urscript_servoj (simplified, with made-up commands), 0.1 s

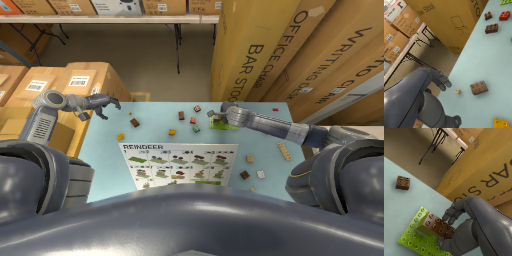R joints 57 56 -120 101 10 -61 80, 456 -171 850, 1 -1 -100, 100 -8 1, 32, tips 14 22 124, 24 68 126, 6 69 125, -10 43 56, -22 42 51. L joints 91 56 -89 84 83 -61 -49, 443 400 913, 0 0 -100, -82 57 0, 60, tips 15 -9 124, 24 -84 126, 6 -84 125, -10 -40 66, -22 -39 59. Torso joints 671. Base. Head 0 66. Camera 93 1 1509, 41 0 -91, 0 -100 0
right: servoj([0.9939, 0.9845, -2.0917, 1.7666, 0.1683, -1.0683, 1.4038])
right: rq_move(170)
right: set_thumb([0.014, 0.022, 0.124])
right: set_index([0.024, 0.068, 0.126])
right: set_middle([0.006, 0.069, 0.125])
right: set_ring([-0.010, 0.043, 0.056])
right: set_little([-0.022, 0.042, 0.051])
left: servoj([1.5836, 0.9799, -1.5524, 1.4631, 1.4506, -1.0626, -0.8551])
left: rq_move(95)
left: set_thumb([0.015, -0.009, 0.124])
left: set_index([0.024, -0.084, 0.126])
left: set_middle([0.006, -0.084, 0.125])
left: set_ring([-0.010, -0.040, 0.066])
left: set_little([-0.022, -0.039, 0.059])
set_torso([0.671])
set_base([0.000, 0.000, 0.0000])
set_head([-0.0002, 1.1516])

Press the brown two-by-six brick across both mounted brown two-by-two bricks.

right: servoj([0.9663, 1.0295, -2.0456, 1.8106, 0.2356, -1.0940, 1.3612])
right: rq_move(113)
right: set_thumb([0.014, 0.009, 0.124])
right: set_index([0.024, 0.083, 0.126])
right: set_middle([0.006, 0.084, 0.125])
right: set_ring([-0.010, 0.040, 0.059])
right: set_little([-0.021, 0.040, 0.056])
left: servoj([1.5833, 0.9798, -1.5523, 1.4620, 1.4510, -1.0624, -0.8555])
left: set_index([0.024, -0.084, 0.125])
left: set_little([-0.021, -0.039, 0.059])
set_base([0.000, 0.000, 0.0001])
